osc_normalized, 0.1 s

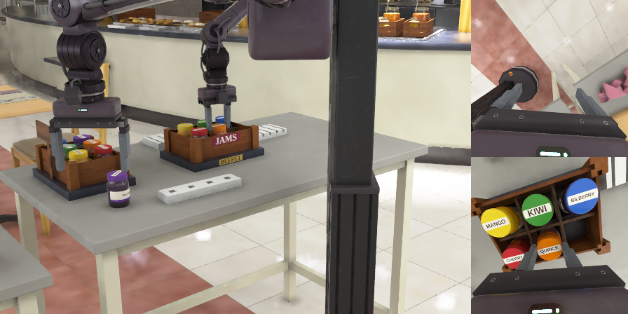R 263 -397 110, 0 0 -100, -85 -52 0, 49. L 400 422 244, 0 0 -100, 100 -2 0, 110. Base. Camera 45 1484 586, 8 -95 -29, -100 -8 -2

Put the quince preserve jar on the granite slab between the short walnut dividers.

[0.000, 0.000, 0.000, 0.000, 0.000, 0.000, -0.15, 0.000, 0.000, 0.000, 0.000, 0.000, 0.000, -1.00, 0.000, 0.000, 0.000]
